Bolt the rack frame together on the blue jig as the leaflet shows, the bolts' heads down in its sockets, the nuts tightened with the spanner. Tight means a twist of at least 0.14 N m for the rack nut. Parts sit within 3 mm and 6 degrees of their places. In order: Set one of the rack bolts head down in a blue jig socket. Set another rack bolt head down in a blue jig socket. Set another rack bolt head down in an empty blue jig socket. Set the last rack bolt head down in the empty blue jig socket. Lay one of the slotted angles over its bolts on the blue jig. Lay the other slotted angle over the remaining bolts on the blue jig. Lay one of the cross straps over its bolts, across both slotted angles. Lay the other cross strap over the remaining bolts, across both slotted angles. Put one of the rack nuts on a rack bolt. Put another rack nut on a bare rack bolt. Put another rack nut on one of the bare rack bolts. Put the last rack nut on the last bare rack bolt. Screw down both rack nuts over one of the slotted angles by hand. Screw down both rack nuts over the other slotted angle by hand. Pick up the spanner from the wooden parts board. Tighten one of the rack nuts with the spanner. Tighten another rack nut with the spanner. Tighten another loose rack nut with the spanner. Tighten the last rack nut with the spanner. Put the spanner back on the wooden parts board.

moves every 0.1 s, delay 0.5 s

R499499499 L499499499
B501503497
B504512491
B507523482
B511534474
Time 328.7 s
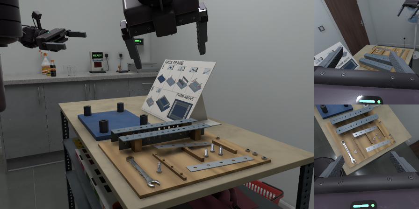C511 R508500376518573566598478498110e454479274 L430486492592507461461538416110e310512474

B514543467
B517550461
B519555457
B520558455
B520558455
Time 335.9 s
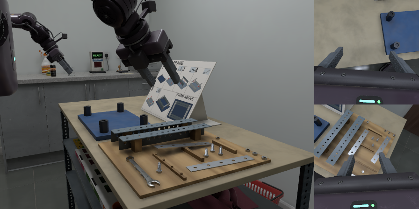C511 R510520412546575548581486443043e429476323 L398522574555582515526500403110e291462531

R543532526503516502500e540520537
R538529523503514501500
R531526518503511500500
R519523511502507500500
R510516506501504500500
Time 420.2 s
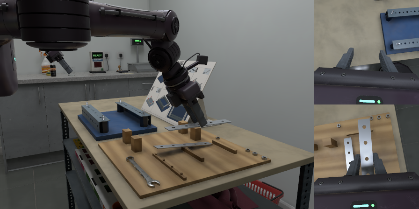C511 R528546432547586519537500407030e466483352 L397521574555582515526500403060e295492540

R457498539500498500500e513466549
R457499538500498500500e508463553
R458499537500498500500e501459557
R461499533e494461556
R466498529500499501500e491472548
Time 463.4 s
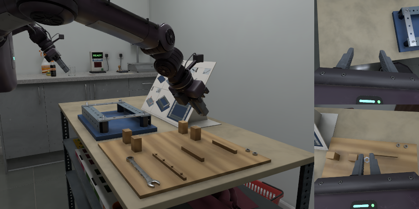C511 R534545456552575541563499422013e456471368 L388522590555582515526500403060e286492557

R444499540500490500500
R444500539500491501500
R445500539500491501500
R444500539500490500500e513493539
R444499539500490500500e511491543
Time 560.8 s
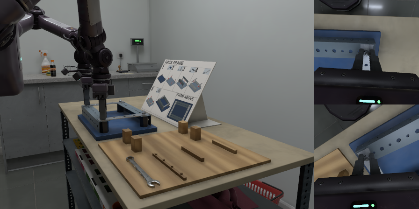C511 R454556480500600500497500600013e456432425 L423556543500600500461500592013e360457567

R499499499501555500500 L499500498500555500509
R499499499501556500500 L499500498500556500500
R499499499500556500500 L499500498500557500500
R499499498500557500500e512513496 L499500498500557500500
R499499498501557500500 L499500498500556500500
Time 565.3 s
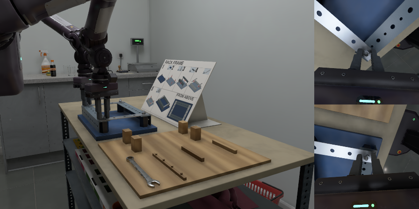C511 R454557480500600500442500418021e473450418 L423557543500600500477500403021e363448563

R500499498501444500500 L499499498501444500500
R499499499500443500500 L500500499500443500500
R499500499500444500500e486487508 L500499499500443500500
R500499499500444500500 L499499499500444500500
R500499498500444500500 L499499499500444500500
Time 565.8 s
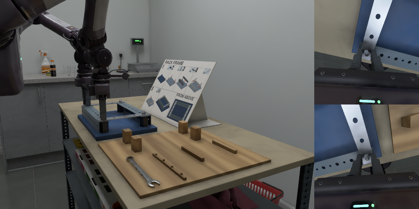C511 R454557480500600500546500411021e467442420 L423556543500600500575500434021e361452565

R499499499500444500500e492494505 L500499498500444500500e504498499
R500499498500444501500 L500499498500444500500
R500500498500443501500e499500501 L500499499500444500500
R499500499500443500500e503503500 L499499499500443500500e503499499
R499499499501444500500e500501501 L499499499500443500500
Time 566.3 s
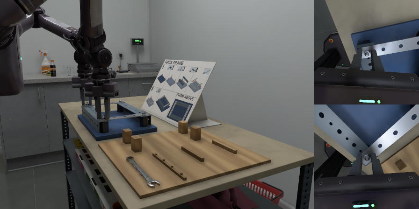C511 R454557480500600500600500500021e460435424 L423557543500600500593500537021e360455567

R500499499500444500500e500500501 L500499499500444500500
R499500499500447500497 L499500498500448500497
R499500499500467500500 L499499499500467500496
R500499498500489500496 L499499499
hold
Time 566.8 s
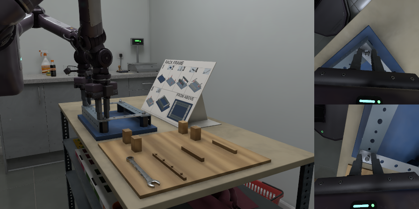C511 R454557480500600500547500588021e458433424 L423556543500600500510500599021e360455567

R500499499500501500497
L500499499500500500497
R499500499500500500497
L499499499500500500497
hold
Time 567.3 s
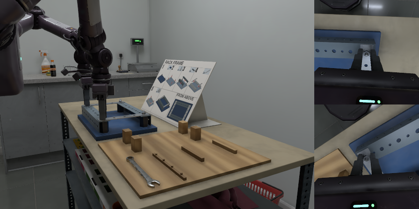C511 R454557480500600500497500600017e457432425 L423557543500600500461500592017e360457567

hold
R499500499501504500500 L499499498500504500500
R499500499501524500496 L499499498500521500500
R499500499500546500509 L499499498501540500496
R499500499500555500500 L499499498501549500509
R499500499501557500500 L499499498500550501500
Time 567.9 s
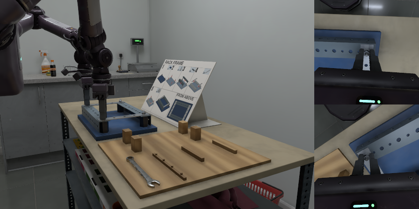C511 R454557480500600500498500600013e457432426 L423557543500600500461500592013e360457567

R499500499501557500500 L499500498500550501500
R499500499500556501500 L499500498500550500500
R499500499500556500500 L499499498500550500500
R499500499500557500500e511515496 L499499498500550500500e504496498
R499500499501557500500 L499500498500550500500
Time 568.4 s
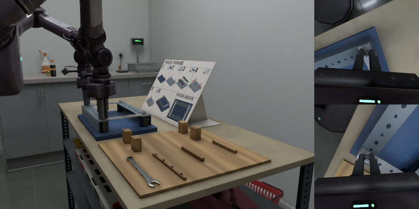C511 R454557480500600500562500578012e464438422 L423557543500600500521500598012e361453566

R499500499501556500500 L499500498500550500500
R499500499500556500500 L499500498500550500500
R499500499500557500500e508514498 L499500498500550500500
R499500499500557500500 L499500498499551500500
R499500499501556500500 L499500498499551500500
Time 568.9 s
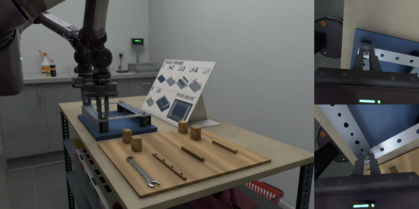C511 R454557480500600500598500481013e470446419 L423557543500600500592500538013e362450564

R499500499501556500500e506514497 L499500498500550500500e506494496
R499500499500556501500 L499500498500550500500
R498500499500556501500 L499500498500550500500
R498500499500557500500e504510499 L499500498500550500500
R499500499500557500500e500500501 L499500498500550500500
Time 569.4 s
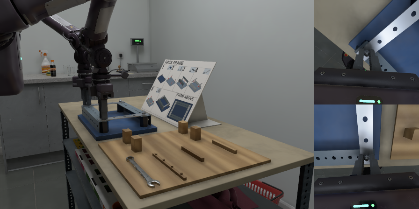C511 R454557480501600500529499404013e475455417 L423557543500600500584500445013e364445562

R499500499500556500500 L499500498500550500500e502502501
R499500499501556500500e500500500 L499500498500550500500
R499500499501556500500e500500500 L499500498499550500500e503500500
R499500499500556500500e499500501 L499500498500550500500e501505503
R499500499500553500500e499500502 L499500498500546500500
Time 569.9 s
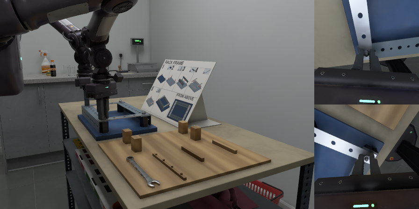C511 R454557480500600499428500430013e477459416 L423557543500600500502500400013e366440559

R499500499500533500500 L499500498500529500500
hold
hold
hold
R499500499501500500510 L499500499500500500510
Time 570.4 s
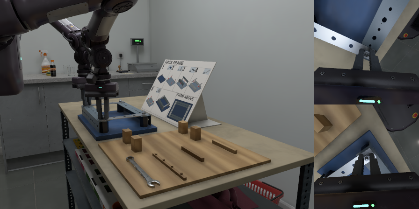C511 R454557480500600499405500530013e477459416 L423557543500600500420500440013e366441559

R499500499501500500508 L499500499500500501508
hold
L499500499500500500500
hold
hold
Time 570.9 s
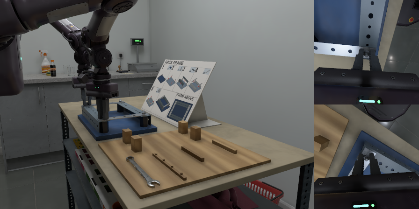C511 R454557480500600500412500547013e477460416 L423557543500600500411500455013e366441559

R500500499500490500500
R500500499500471500500
R500500499500459500500e495489504
R500500499500455500500
R499500499500455500500
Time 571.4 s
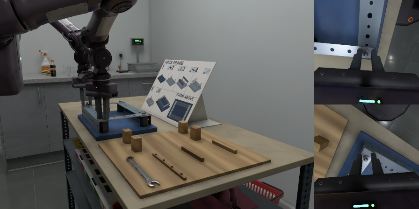C511 R454557480500600500412500547021e477460416 L423557542500600500411500455021e366441559

R499500498500455500500
R500500498500465500497e495490503 L500499499500500500497
R499500499500484500500
R499500499500496500496
hold
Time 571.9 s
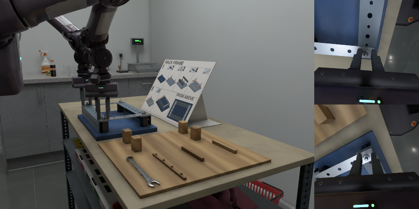C511 R454557480500600500403500477021e475455417 L423557542500600500411500455021e366440559

R499500499500501500497 L499500499500499500497
hold
R499500499500500500497 L499500499500500500497
hold
hold
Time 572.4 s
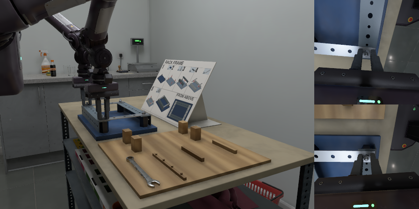C511 R454557480500600500415500447017e474452417 L423557543500600500411499455018e366440559

hold
R499500498500509500500
R499500498500526500500
R499500498500528500500
R499500498500514500500
hold
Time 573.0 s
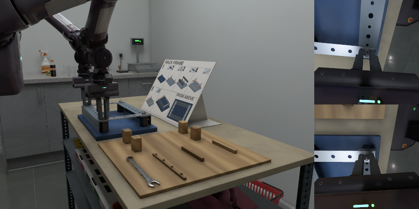C511 R454557480500600500415500447013e474452418 L423557543500600499411500455013e366441559

hold
R499500499500509500500
R499500499500515500500
R499500499500511500496
R499500499500504500509
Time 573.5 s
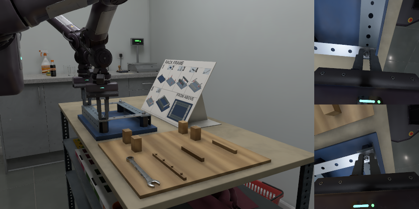C511 R454557480500600500403500475013e475455417 L423557543500600499411500455013e366441559

hold
hold
hold
hold
hold
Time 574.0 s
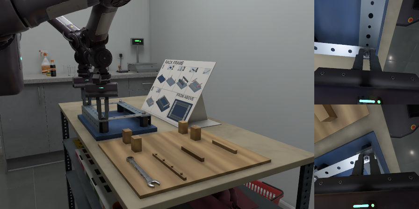C511 R454557480500600499401500489013e476456417 L423557543500600499411500455013e366441559

hold
R499500498501500500511 L499500499500500500511
hold
hold
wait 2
R500500500 L501500500
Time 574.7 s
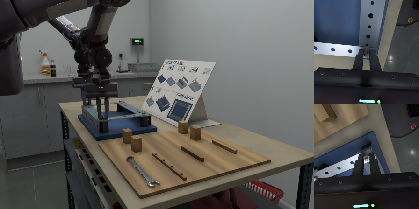C511 R454557480500600499401500489020e476456417 L423557543500600499411500455013e366441559

hold
hold
R501495499500500500500 L501496500
R503490500499498500500e497492500 L502491502500499499500
R509484501499490499500e494486500 L505485509499495498500
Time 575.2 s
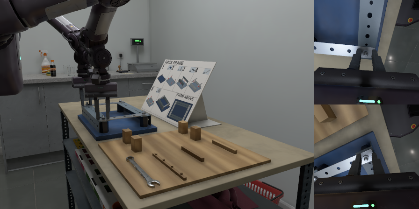C511 R454557480500600500401500489024e476456416 L423557542500600499411499454024e366441559

R516481501498481498504e493483500 L508482518497490498500
R525482499496472497500e491482503 L512479530494484496500
R533486497494463496500e489482505 L514479540493479494500
R536492492494458495500e490483502 L511480545492476492500
R535497485494457494500e492484497 L505479544492473491500
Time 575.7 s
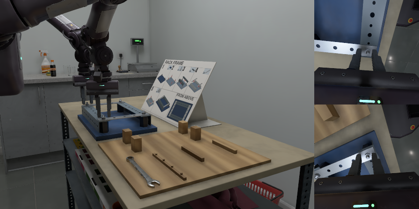C511 R456553480501600499402500482024e475453416 L424553545501600499413500452024e363440559

R534498478495456494500e494485489 L495478538494472490500
R531498475496458494500e496486483 L487479530495473490500
R521498481498470495500 L487484517497481492500e466533503
R511499489499483496500 L491491507499490496500e480528503
R509501492499489497500 L493495504500493498500
